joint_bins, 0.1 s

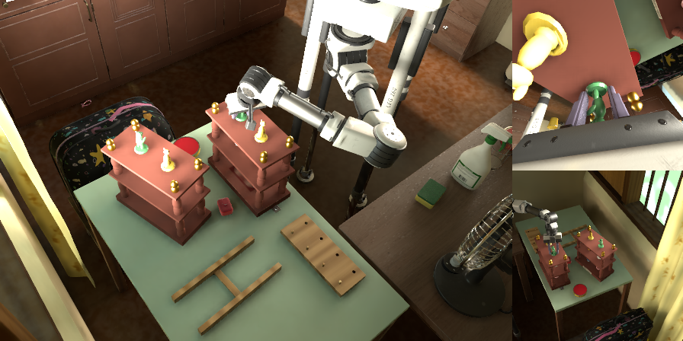R joints -42 91 75 130 -118 -82 42, 509 -205 275, -28 -32 -90, 75 -66 0, 36. Torso joints 667. Base. Camera 1383 275 1276, -56 -26 -79, -49 87 5

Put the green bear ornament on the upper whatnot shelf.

128 128 128 128 128 128 128 0 128 128 128 128
